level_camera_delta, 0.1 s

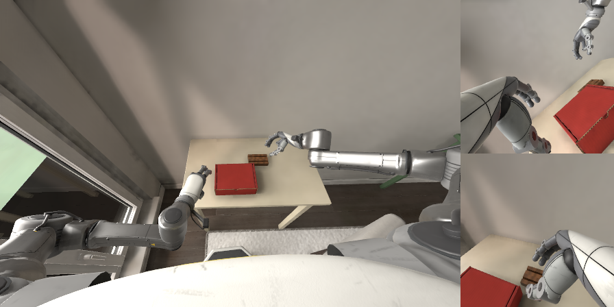R 197 597 481, -57 82 -9, -8 5 100, 45, tips 14 20 134, 25 81 135, 7 81 135, -11 44 71. L -106 597 295, 11 87 49, -19 50 -85, 75, tips 11 -6 134, 26 -97 135, 6 -96 135, -11 -44 71. Base. Head -6 53. Camera 800, 0 80 60, 100 0 0

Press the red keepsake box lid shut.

done
